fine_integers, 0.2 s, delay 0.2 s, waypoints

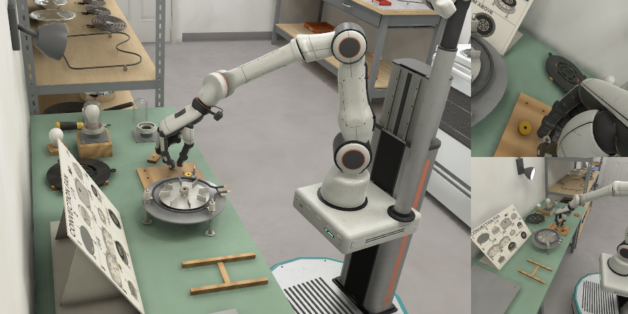R 559 -272 61, 0 2 -100, 95 -31 -1, 4, tips 21 53 177, 33 79 178, 9 78 178, -14 59 81, -31 59 73. Base. Camera 1146 1112 919, -44 -76 -48, -88 47 8
55851,-27194,6077,-25277,-18371,-127,447,2082,5251,17658,3344,7854,17818,912,7802,17777,-1373,5869,8056,-3073,5878,7274,0,0,0

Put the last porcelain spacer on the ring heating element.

55860,-27169,6118,-25191,-18475,-133,0,2221,6123,17341,3252,7315,17625,857,7375,17599,-1475,6056,7900,-3016,5866,7272,-11,10,0
